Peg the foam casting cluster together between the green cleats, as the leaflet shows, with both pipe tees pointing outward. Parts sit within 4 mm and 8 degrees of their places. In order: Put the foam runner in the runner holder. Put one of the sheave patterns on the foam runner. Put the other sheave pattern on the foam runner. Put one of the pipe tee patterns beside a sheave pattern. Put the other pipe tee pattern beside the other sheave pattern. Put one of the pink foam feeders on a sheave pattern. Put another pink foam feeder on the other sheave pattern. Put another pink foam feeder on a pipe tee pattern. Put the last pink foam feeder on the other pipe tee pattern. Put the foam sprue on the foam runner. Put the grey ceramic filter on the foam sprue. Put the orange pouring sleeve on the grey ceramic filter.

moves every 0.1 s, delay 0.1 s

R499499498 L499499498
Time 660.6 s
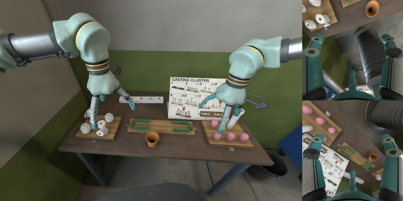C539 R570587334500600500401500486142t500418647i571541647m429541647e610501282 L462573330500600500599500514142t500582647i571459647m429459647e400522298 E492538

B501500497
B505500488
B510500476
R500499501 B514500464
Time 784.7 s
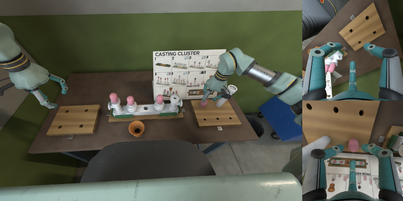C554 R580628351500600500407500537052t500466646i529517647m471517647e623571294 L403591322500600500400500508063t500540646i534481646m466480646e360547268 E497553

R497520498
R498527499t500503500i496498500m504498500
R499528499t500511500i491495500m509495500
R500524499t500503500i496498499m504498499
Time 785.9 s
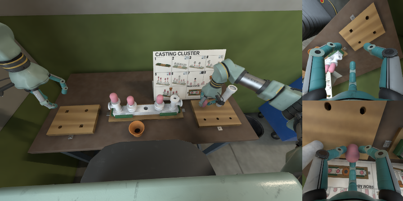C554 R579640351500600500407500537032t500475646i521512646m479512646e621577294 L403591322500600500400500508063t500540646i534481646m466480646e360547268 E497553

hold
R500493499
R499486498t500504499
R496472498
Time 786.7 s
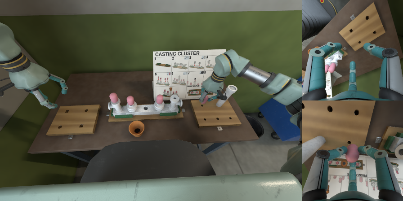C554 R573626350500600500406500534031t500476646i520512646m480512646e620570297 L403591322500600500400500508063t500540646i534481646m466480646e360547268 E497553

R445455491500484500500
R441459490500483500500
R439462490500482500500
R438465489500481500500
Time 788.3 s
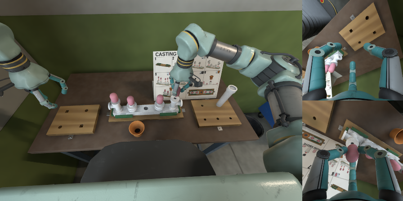C554 R532606344500600500400500497030t500477646i520511646m480511646e596560318 L403591322500600500400500508063t500540646i534481646m466480646e360547268 E497553

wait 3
R502499499
hold
hold
R502500499
R502503499
R502505499
R502506499
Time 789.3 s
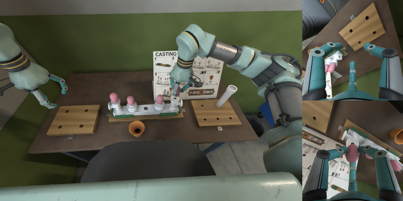C554 R532606344500600500400500497030t500477646i520511646m480511646e596560318 L403591322500600500400500508063t500540646i534481646m466480646e360547268 E497553

R501507499i495499499m504499499
R501507499
R501507499
R501507499i496498498m505498498
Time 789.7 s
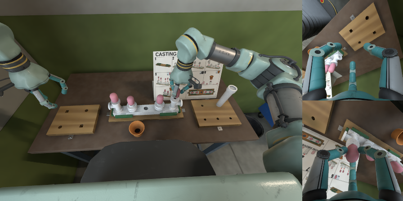C554 R532609344500600501400500497030t500477646i519512646m480512646e596562318 L403591322500600500400500508063t500540646i534481646m466480646e360547268 E497553

R501507499
R501507499
R501507499
R501507499
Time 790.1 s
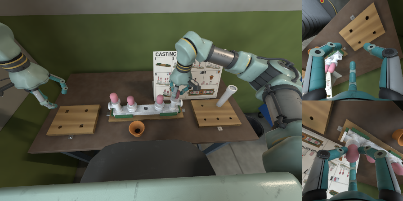C554 R532611344500600500400500497030t500477646i520512646m480512646e596564318 L403591322500600500400500508063t500540646i534481646m466480646e360547268 E497553

R501506499
R501504499
hold
hold
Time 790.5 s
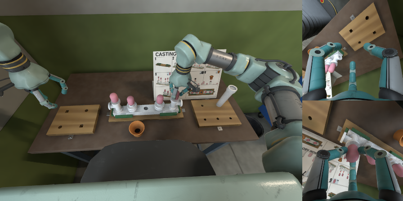C554 R532613345500600501400500497030t500477646i519512645m481512646e596565317 L403591322500600500400500508063t500540646i534481646m466480646e360547268 E497553

hold
Rt500501500i498499500m502499500
Rt500499500i500500501m500500501
Rt500498500i501501500m499501500
Rt500497500i502501500m498501500
Rt500496500i504502499m497502499
Rt500492500i507504500m493504500
Ri507504500m493504500
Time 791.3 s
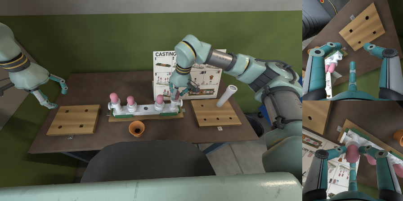C554 R532613345500600500400500497039t500472646i524514646m477514646e596565317 L403591322500600500400500508063t500540646i534481646m466480646e360547268 E497553

Ri505503501m494503501
Rt500498501i503501501
hold
Rt500499500
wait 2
R501492498
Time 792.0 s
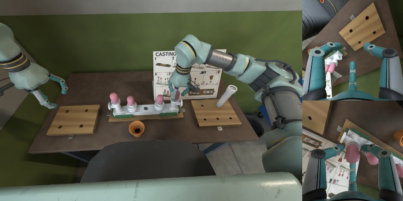C554 R532613345500600500400500497051t500466646i529517647m471517647e596565317 L403591322500600500400500508063t500540646i534481646m466480646e360547268 E497553

R503485499
R513473500
R525464501t500496500i504502500m496502500
R543463503
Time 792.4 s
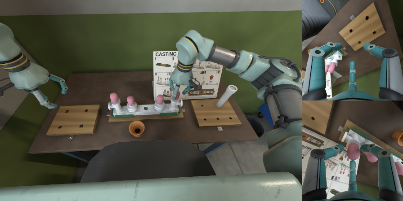C554 R535607345500600501400500497053t500465646i530517647m471517647e599561317 L403591322500600500400500508063t500540646i534481646m466480646e360547268 E497553

R558468504
R570476506
R575482507
R577486507
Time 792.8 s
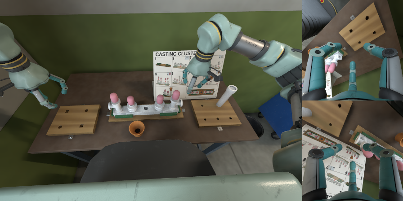C554 R554599347500600501400500497060t500462646i533519647m467519647e612554308 L403591322500600500400500508063t500540646i534481646m466480646e360547268 E497553

R577489507
R577490507
R577492506
R577494506
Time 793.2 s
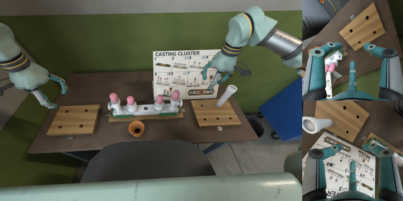C554 R578596349500600500400500497060t500462646i533519647m467519647e623550296 L403591322500600500400500508063t500540646i534481646m466480646e360547268 E497553

R577498506
R572506506
R563514505
R544518503
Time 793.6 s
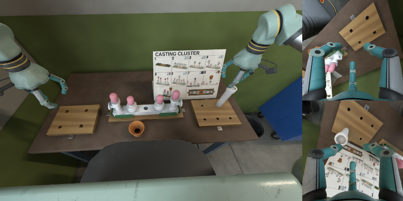C554 R600597351499600500400499497060t500462646i533519647m467519647e629549288 L403591322500600500400500508063t500540646i534481646m466480646e360547268 E497553

R525517501
R511512500
R504508499
hold
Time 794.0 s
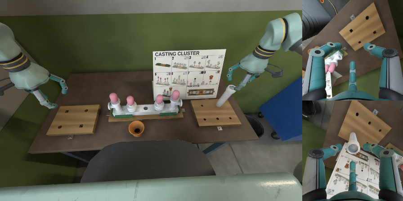C554 R606602352500600500400500497060t500462646i533519647m467519647e631551285 L403591322500600500400500508063t500540646i534481646m466480646e360547268 E497553

R501502499
hold
hold
hold
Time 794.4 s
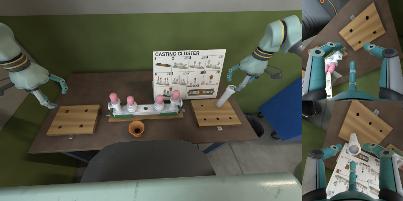C554 R607603352500600500400500497060t500462646i533519647m467519647e631552285 L403591322500600500400500508063t500540646i534481646m466480646e360547268 E497553

hold
hold
hold
R498498499
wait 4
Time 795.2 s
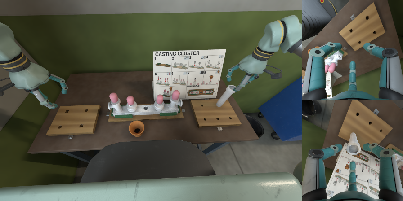C554 R606603352500600500400500497060t500462646i533519647m467519647e631552286 L403591322500600500400500508063t500540646i534481646m466480646e360547268 E497553

R498503498
R497508499
R497516499
R497521499t500504500i496498500m504498500
R498521499t500511500i490494500m510494500
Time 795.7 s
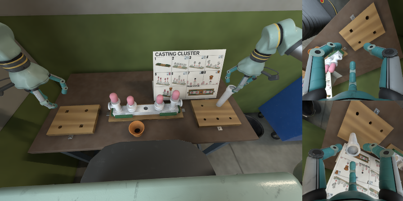C554 R606607352500600500400500497059t500463646i532518647m468519647e631554286 L403591322500600500400500508063t500540646i534481646m466480646e360547268 E497553

R498518498t500503500i496498499m504497499
R499511499t500501500i498499500m502499500
Rt500501500i499499500m501499500
R500501499t500505499i494497499m506497499
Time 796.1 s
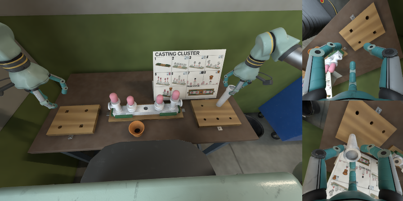C554 R605611352500600500400500497048t500468646i527516646m473515646e631556286 L403591322500600500400500508063t500540646i534481646m466480646e360547268 E497553

Rt500502500i497499500m503499500
Ri499500500m501500500
Rt500503500i496498499m504498499
Rt500504499i495497498m505497498
Rt500505499i494496498m506497498
R500498499m506497498
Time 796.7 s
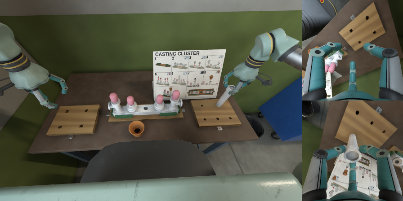C554 R605612352500600500400500497040t500471646i524514646m476514646e631556286 L403591322500600500400500508063t500540646i534481646m466480646e360547268 E497553

R500493499
R499486498
R496478497
R491473495
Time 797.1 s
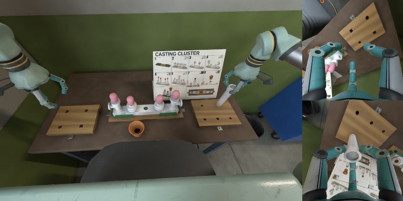C554 R605609352500600501400500497039t500472646i524513646m477514646e631555286 L403591322500600500400500508063t500540646i534481646m466480646e360547268 E497553

R476472489500499500500
R461475483
R446480477499498500500
R438484474499498500500
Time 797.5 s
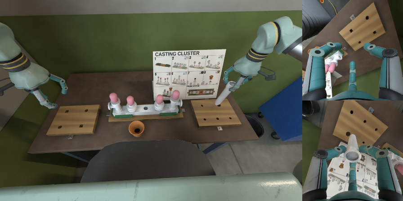C554 R595601348500600501400500496039t500472646i524513646m477513646e630552287 L403591322500600500400500508063t500540646i534481646m466480646e360547268 E497553

R433488472499498500500
R432490471500498500500
R432492470500498501500
R432493470500498501500
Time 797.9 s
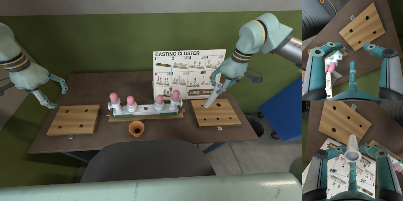C554 R574598340501600501400501494038t500472646i523513646m477513646e626552293 L403591322500600500400500508063t500540646i534481646m466480646e360547268 E497553

R432493470499498501500
R432493471i495498499m503497499
R431493472500498500500
R431493473500498500500
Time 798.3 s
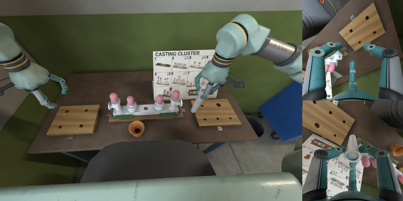C554 R553596332500600500400500492038t500472646i523513646m477513646e616553304 L403591322500600500400500508063t500540646i534481646m466480646e360547268 E497553

R430493475500497500500
R429493478
R429492484500498501500
R428492490500498501500
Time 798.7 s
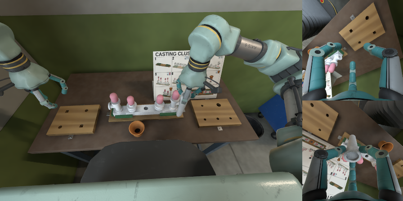C554 R531594325501600500401501489038t500472646i523513646m477513646e598553318 L403591322500600500400500508063t500540646i534481646m466480646e360547268 E497553

R429492501500498501500
R431493512
R436495526500498501500
R441497536
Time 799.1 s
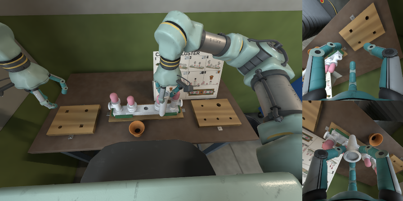C554 R509592328500600500401500487038t500472646i522513646m477513646e577551326 L403591322500600500400500508063t500540646i534481646m466480646e360547268 E497553

R449502541
R457507539m505499499
R471511529501499500500
R484512517
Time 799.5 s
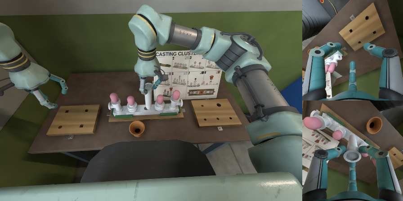C554 R494594340500600499401500486038t500472646i523513646m477513646e562550329 L403591322500600500400500508063t500540646i534481646m466480646e361546268 E497553

R494510508
R499507503t500502499i498498499m502499499
hold
R500501499
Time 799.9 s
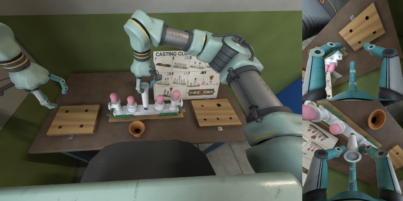C554 R492597343500600500401500486038t500472646i523513646m477513646e560551329 L404591322500600500400500508063t500540646i534481646m466480646e361546268 E497553

R500500499m502498499
Rt500503499i497497498
Ri496497498m503498499
Rm504498499
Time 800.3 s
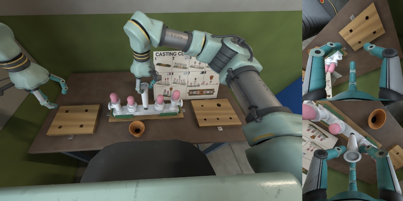C554 R492597343500600500401500486038t500472646i523513646m477513646e560552329 L403591322500600500400500508063t500540646i534481646m466480646e361546268 E497553

hold
hold
Rt500504499
hold
R503499499
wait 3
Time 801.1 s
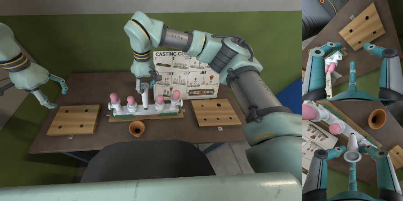C554 R492597343500600500401500486037t500473646i523513646m477513646e560552329 L403591322500600500400500508063t500540646i534481646m466480646e361546268 E497553

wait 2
R501501499
R502503499
R502505499
R502506499
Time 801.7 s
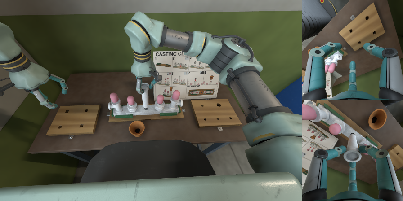C554 R493598343500600500401500486037t500473646i523513646m478513646e561552329 L403591322500600500400500508063t500540646i534481646m466480646e361546268 E497553

R502507499
R502507499
R502507499
R502506499
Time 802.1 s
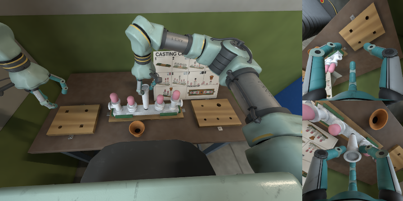C554 R493601343500600500401500486037t500473646i523513646m478513646e561554329 L403591322500600500400500508063t500540646i534481646m466480646e361546268 E497553

R501506499
R501507499
R501507499
R501507499i496498499m503497499
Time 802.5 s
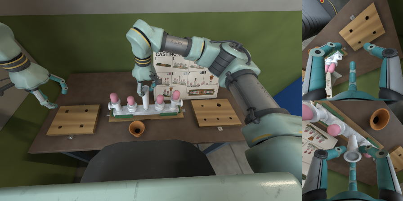C554 R493603343500600500401500486037t500473646i523513646m478513646e561556329 L403591322500600500400500508063t500540646i534481646m466480646e361546268 E497553

R501507499
R501507499
R502505499
R502503499
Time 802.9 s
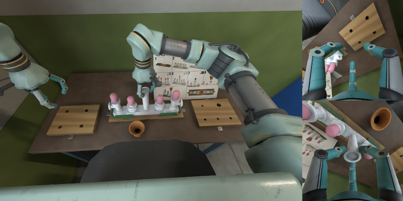C554 R493606343500600500401500486037t500473646i523513646m477513646e561558329 L403591322500600500400500508063t500540646i534481646m466480646e361546268 E497553

hold
hold
hold
hold
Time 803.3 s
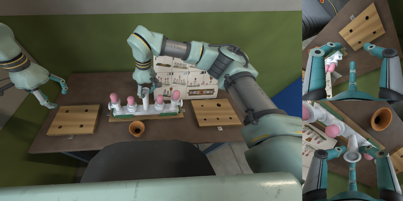C554 R493606343500600500401500486037t500473646i523513646m477513646e561558329 L403591322500600500400500508063t500540646i534481646m466480646e361546268 E497553

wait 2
R501499498t500502499i498499499m502499499
Rt500499500i499500500m501500500
Rt500498500i501501500m499501500
Rt500497500i503501500m497501500
R501499499t500496500i504502500m496502500
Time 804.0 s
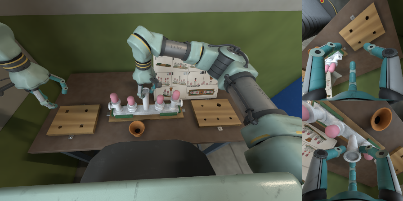C554 R493606343500600500401500486040t500471646i523514646m476513646e561558329 L403591322500600500400500508063t500540646i534481646m466480646e361546268 E497553

Rt500492500i508504500m492505500
Ri507504500m493505500
hold
Ri503502500m497502500
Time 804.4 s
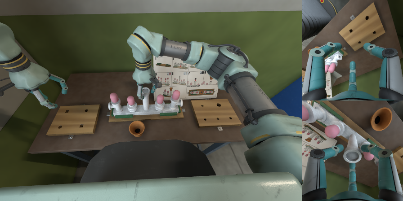C554 R493606343500600500401500486056t500463646i531518646m469518646e561558329 L403591322500600500400500508063t500540646i534481646m466480646e361546268 E497553

hold
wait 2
R501496499 L501496499
R501490499e498495500 L501490499e501491502
R501481499e498487500 L502480499e501483503
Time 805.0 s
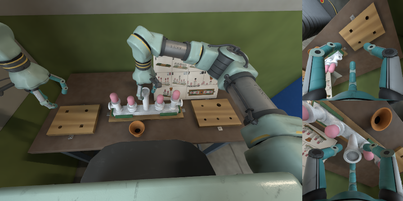C554 R493606343500600500401500486059t500463646i533519646m467519646e561558329 L403591322500600500400500508063t500540646i534481646m466480646e361546268 E497553

R501471499e498477500 L502471499e501474503
R501465499e498469500 L502465498e501469503
R501465498e499467500 L501465498e501467503
R501467498e499469500 L501467499e501468502
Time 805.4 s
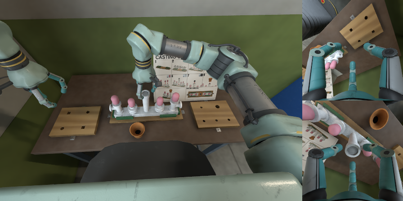C554 R493605343500600500401500486059t500463646i533519646m467519646e561556329 L404590322500600500400500508063t500540646i534481646m466480646e361544268 E497553

R501473498e499474500 L501473499e501472502
R501482499e499482500 L501482499e500480502
hold
hold
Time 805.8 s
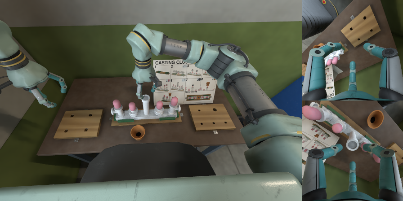C554 R493605343500600500401500486059t500463646i533519646m467519646e561558329 L403590322500600500400500508063t500540646i534481646m466480646e361545268 E497553

hold
hold
hold
hold
